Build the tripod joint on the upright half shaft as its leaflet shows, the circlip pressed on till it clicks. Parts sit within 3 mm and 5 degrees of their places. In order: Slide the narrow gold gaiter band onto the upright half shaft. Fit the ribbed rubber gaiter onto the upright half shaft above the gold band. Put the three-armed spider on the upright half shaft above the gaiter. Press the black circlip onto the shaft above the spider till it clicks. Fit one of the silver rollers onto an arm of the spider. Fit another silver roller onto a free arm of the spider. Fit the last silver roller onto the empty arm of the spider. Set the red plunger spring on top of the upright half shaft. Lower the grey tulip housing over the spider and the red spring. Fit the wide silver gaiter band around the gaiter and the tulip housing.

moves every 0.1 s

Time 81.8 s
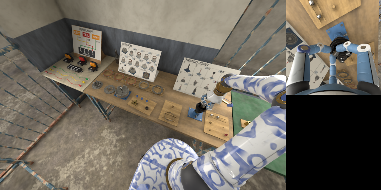C554 R613662343502600500401502483017t500485631i516507632m484507632e593554278

hold
hold
Ri495500498
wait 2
Rt500499500i496500498m505500498
Rt500497501i499502500m501502499
Rt500494501i502504500m498504500
Rt500493502i503504501m497504501
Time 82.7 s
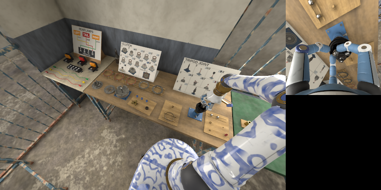C554 R613662343502600500401502483023t500481632i517509632m483509632e593554278

Rt500495501i503504501m497504501
hold
Ri501501500m499501500
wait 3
R503497501
R506493501t500498500i502501500m498501500
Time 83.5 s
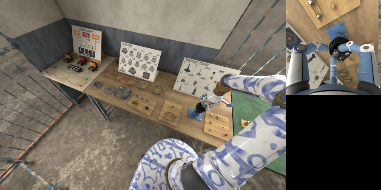C554 R613661343502600500401502483030t500477633i520511632m481512633e593554278

R507486500
R508481499501501499500
R517486495506503495500
R528497490512507492500
R538510486516511490500
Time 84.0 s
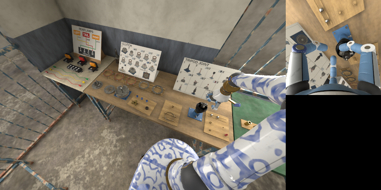C554 R622656342508599509401509489034t500475633i521512633m479513633e591549272

R542520484518515489500
R541528485514518494500
R539533486509520500500
R536539489500521507500
R531542491493519513500
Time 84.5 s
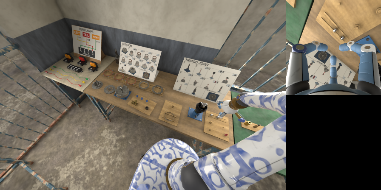C554 R643671335519596521404514524034t500475633i522512633m479513633e599555272

R523542494488515515500
R514538496487511514500
R506528499490507509500
R502519500494504505500
R501509500497501502500
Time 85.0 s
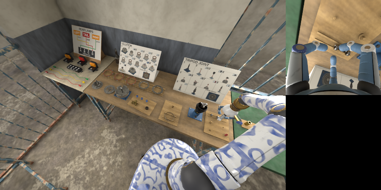C554 R649688333500600501409500540034t500475633i522512633m479513633e612575280

hold
R500500500500500500500
hold
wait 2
R500501500t500502499i499499499m502499499
R500503500500499500500t500506497i493496496m507496496
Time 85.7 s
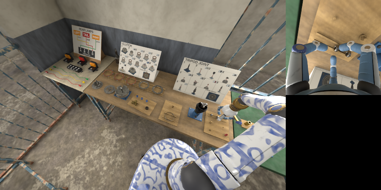C554 R650689333500600500409500541033t500476632i521512632m479512633e612576280

R500505501500498500500t500502499i498499499m502499499
R500505501500498500500t500505498i494496497m506496497
R500505501500498499500t500498502i502501502m498501502
R500505500t500498502
R499505500500500500500
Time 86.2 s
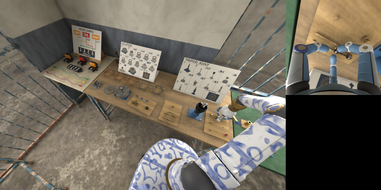C554 R650692333500600500407500537026t500478632i518510631m482510631e613578281

R499505500
R500505500
R500505500
R500505500
R500505500
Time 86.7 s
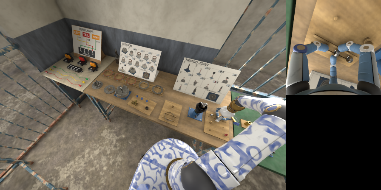C554 R649695333500600500407500538029t500478633i519511632m481511632e613580282

R500504500
R500499500
Ri500501502
hold
hold
hold
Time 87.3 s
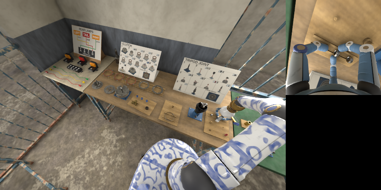C554 R649695333500600500407500538029t500477633i519511633m481511632e613580282

hold
R501500500t500505500i496498500m504498500
hold
Rt500505500i496497500m504498500
Rt500504500i501500500m499500500
Rt500500499i498499499m502499499
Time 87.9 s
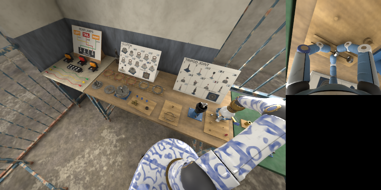C554 R650695333500600500407500538021t500484633i517509633m482510633e613580282

R500500500t500501498i495498497m505497497
Rm506497497
Rt500502499i494497497m506497497
hold
hold
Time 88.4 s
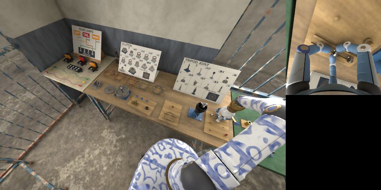C554 R650695333500600500407500538017t500485631i516507632m484507632e613580282

hold
hold
hold
R500493500
R500485498501501499500
R497476494504506497500
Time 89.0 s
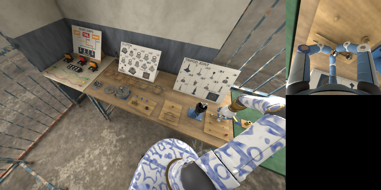C554 R649691332501600501408501539017t500485631i516507632m484507632e612578281

R493470491508511494500
R486464489512519493500
R479460488515526493500
R473462490516531495500
R470467492515533499500
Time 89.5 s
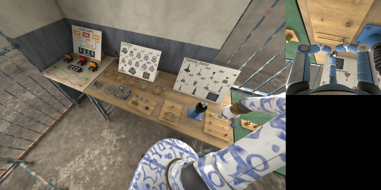C554 R640672328519596521434496575017t500485631i516506632m484507632e597553272

R467471495512534504500
R466474497509534507500
R464478499506534510500
R462481501502534513500
R460484503496533515500
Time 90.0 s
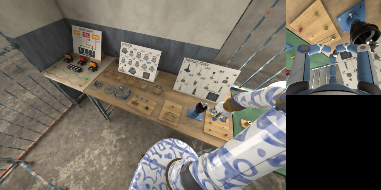C554 R623660326519596522487481597017t500485631i516506632m484507632e576540269

R458488506492531516500
R459496509488527515500
R464504512487522514500
R477511513489514511500
R489514510492508507500
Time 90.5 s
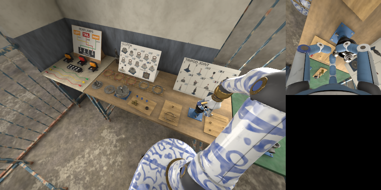C554 R603660331499600497535503594017t500485631i516506632m484507632e571543279

R496509505
R499503502499501501500
hold
hold
R500500500
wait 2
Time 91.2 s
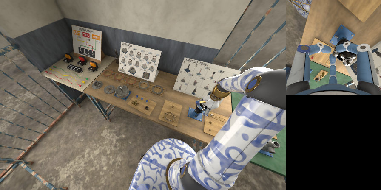C554 R602661332498600495537506593017t500485631i516506632m484507632e572545282

R501500502501501499500
R502501505503501499500
R502501506503501499500
R502500505
R502500504
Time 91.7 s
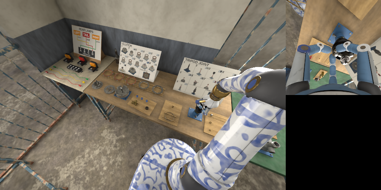C554 R603662334499600498538502592017t500485631i516506632m484507632e572545282

R502500503
R501500502
hold
hold
hold
hold
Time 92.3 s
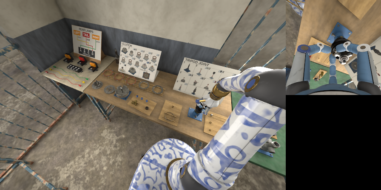C554 R604662335499600498538502592017t500485631i516506632m484507632e572546283

R501499502
R501499503
R502500504
R502500504
hold
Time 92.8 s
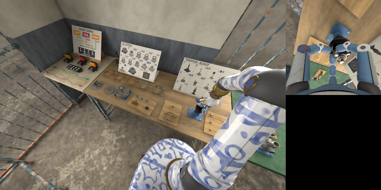C554 R604662336499600498538502592017t500485631i516506632m484507632e573546284

R500500501
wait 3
Rt500499500i496500498m505500498
Rt500496501i499502499m502502499
Rt500493502i503504501m498504501
Rt500494502i503505501m497504501
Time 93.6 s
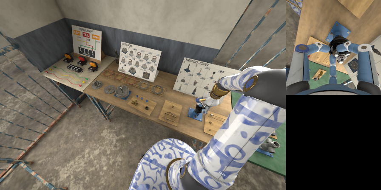C554 R604662337499600498538502592023t500480632i517509632m483509632e573547284

Rt500496501i503504501m497504501
hold
Rm499501500
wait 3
R499497497
R498493495t500498500i501501500m498501500
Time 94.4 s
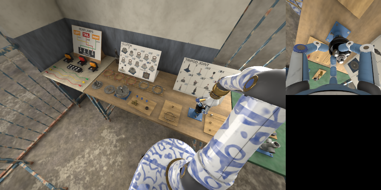C554 R604661336499600498538502592029t500477633i520511633m480511633e573546284

R498485493
R500481491502498499500
R511484487506492495500i501500500
R523490484510485491500
R532499488511478487500
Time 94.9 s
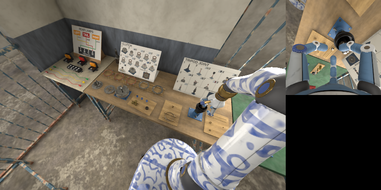C554 R609654331506600507527492596033t500476633i521512633m478512633e570540274

R536507494510473485500
R535514499507469485500
R532517501503467486500
R529520504498467488500
R527523506495467490500
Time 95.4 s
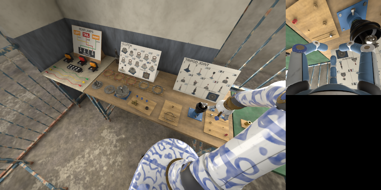C554 R627661331519595524468483593033t500475633i521512633m478512633e580543271

R525526507492467493500
R522528508489467496500
R519531509486468500500
R516534510485470503500
R511535509486474505500
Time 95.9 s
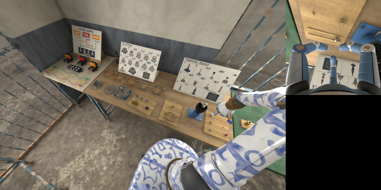C554 R637675334512598516423499564033t500475633i521512633m478512633e599559277

R507532508488480506500
R503524506491487505500
R501516504495493503500
R500508502498498501500
hold
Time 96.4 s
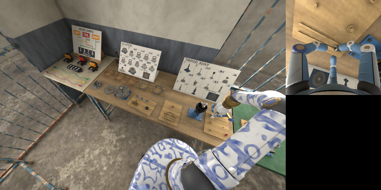C554 R639689337500600500408500540033t500475633i521512633m478512633e607573284

R500500500500500500500
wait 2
Rt500502500i498499500m502499500
R499502500500499500500t500503499i495498498m505497498
R499504501t500502500i498499500m502499500
R499505501500498500500t500503498i495497497m505497497
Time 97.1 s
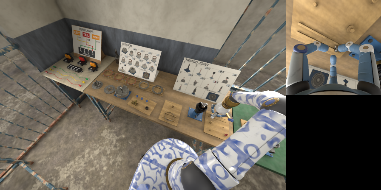C554 R639690337500600500408500539027t500478632i518511632m481511632e607573284

R500505501t500500501i501501501m499501501
R500506500500499500500t500499501i502501501
R500506500
R500505500
R500505500
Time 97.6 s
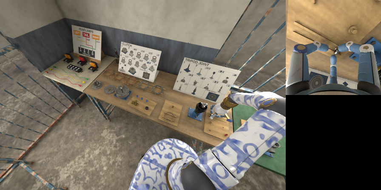C554 R639693338500600500407500538029t500478633i519511633m481511633e608575285

R500505500
R500505500
R500505500
R500505500
R500500500
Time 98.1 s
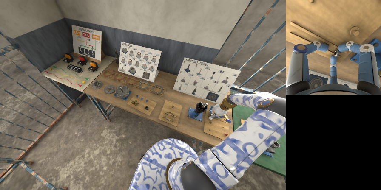C554 R639695338500600500407500538029t500477633i519511632m481511632e609577286

hold
hold
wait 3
R500499499t500503500i498499501m502499500
Rt500506500i496498500m504497500
Ri496498500m504497500
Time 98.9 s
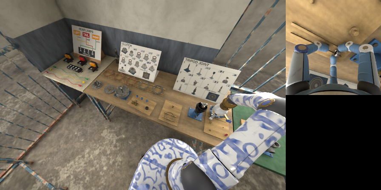C554 R639695337500600500407500538025t500480633i518510633m482511633e609576286

Rt500504500i495497500m504497500
Rt500499499i498499499m502499499
Rt500501498i496498497m504498497
Ri495498496m505498496
hold
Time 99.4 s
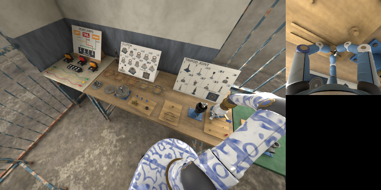C554 R639695337500600500407500538019t500484631i516508632m484508632e609576286

hold
hold
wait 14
R500499500
R500493500
R500486500500502500500
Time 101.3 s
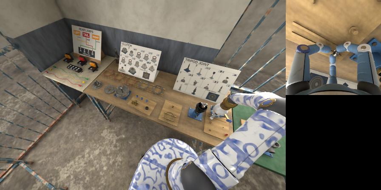C554 R639693337500600500408500538018t500484631i516507632m484507632e608576285

R500477502502510499500
R500471505504518499500
R498468506505526499500
R497468507505532499500
R495471507506535500500
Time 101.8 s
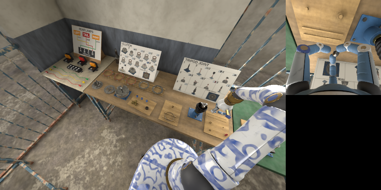C554 R638677341504600507432498574018t500484631i516507632m484507632e601565283

R494473507506536500500
R494476505505535501500
R493478505505535502500
R492479506506535503500
R491480506506535504500
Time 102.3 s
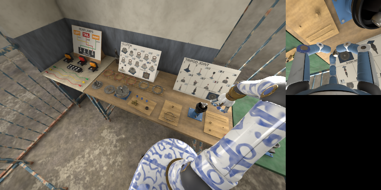C554 R635666343508599513485489598018t500484631i516507632m484507632e591555283

R490481506505535504500
R490482506504535505500
R489484506504535505500
R488485506504535505500
R487485506504535506500
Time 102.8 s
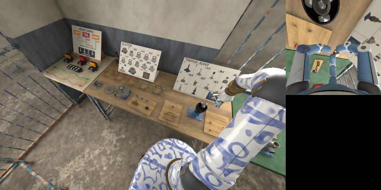C554 R629656347509598515555483582018t500484631i516507632m484507632e581550284

R486486506504535506500
R485487506503535506500
R484488506502535506500
R483489506502535506500
R482491506502535507500
